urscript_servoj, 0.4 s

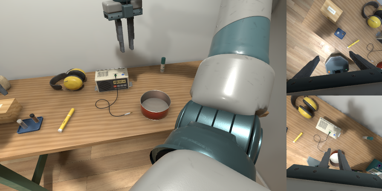R joints -13 121 19 107 -61 85 -132, 473 -496 261, -1 0 -100, -41 -91 1, 30. L joints 95 8 -66 83 92 -115 77, 602 -23 259, 0 0 -100, 0 -100 0, 128. Torso joints 608. Camera 101 -70 536, 40 -59 -70, -83 -56 0
servoj([-0.2286, 2.1041, 0.3271, 1.8640, -1.0596, 1.4894, -2.2957]) # right
rq_move(195) # right
servoj([1.6616, 0.1320, -1.1482, 1.4404, 1.6066, -2.0129, 1.3363]) # left
rq_move(0) # left
set_torso([0.608])

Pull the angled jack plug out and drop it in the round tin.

servoj([-0.4722, 2.1775, 0.3254, 1.8039, -1.0874, 1.2510, -2.0192]) # right
servoj([1.6618, 0.1318, -1.1477, 1.4408, 1.6074, -2.0131, 1.3372]) # left
